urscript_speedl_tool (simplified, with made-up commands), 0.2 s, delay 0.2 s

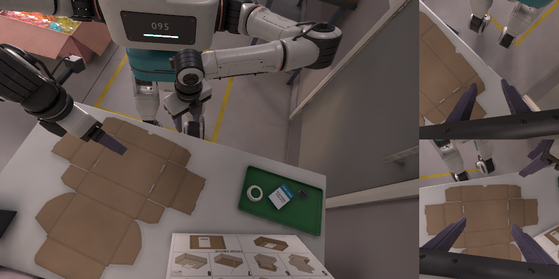R -215 526 223, 18 98 6, 82 -12 -57, 110. L 0 612 328, 1 100 0, 79 -1 61, 58. Base. Camera 1548, 11 91 40, 99 -12 0

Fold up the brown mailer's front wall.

right: speedl(in_tool([-0.084, -0.009, 0.097, -0.28, 0.16, 1.03]), a=5)
right: rq_move(36)
left: speedl(in_tool([0.173, -0.087, 0.108, -0.01, 0.01, -0.92]), a=5)
left: rq_move(239)
set_base([0.000, 0.000, 0.00])
